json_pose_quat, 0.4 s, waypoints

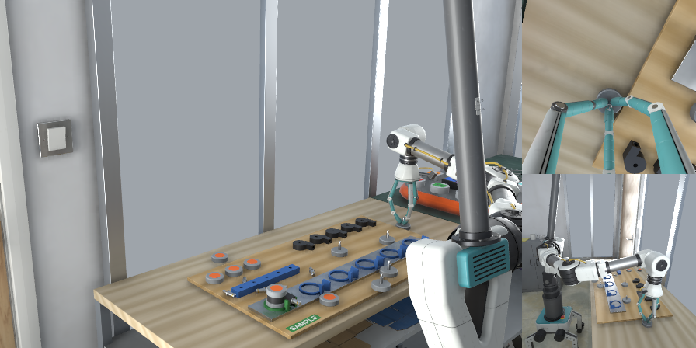R 677 -574 30, 0 0 -100, 1 100 0, 6, tips 0 -9 200, 9 5 200, -9 5 200. Base. Camera -555 967 742, 77 -58 -28, -60 -80 1
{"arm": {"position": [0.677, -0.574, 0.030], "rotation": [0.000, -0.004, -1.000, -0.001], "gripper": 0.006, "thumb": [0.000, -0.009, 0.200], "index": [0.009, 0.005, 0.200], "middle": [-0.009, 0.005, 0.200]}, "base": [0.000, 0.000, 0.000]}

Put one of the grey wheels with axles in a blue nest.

{"arm": {"position": [0.671, -0.568, 0.063], "gripper": 0.000, "thumb": [0.000, 0.001, 0.196], "index": [-0.007, -0.004, 0.193], "middle": [0.008, -0.005, 0.193]}}
